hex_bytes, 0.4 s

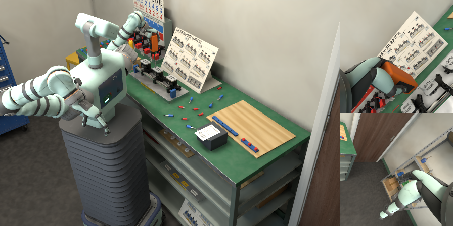R -287 779 957, 0 100 0, 88 0 -47, 81, tips 13 -10 103, 18 89 104, 3 90 105. L -143 1000 2041, 0 100 0, -84 1 -55, 35, tips 11 -15 104, 21 -63 105, 6 -63 106. Base. Camera 1284, -3 60 80, 100 4 0

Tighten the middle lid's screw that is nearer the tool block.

8008008008008008000008008008008008008008008008007EF7F5805800800800BF2800800800800800800800800800800800800
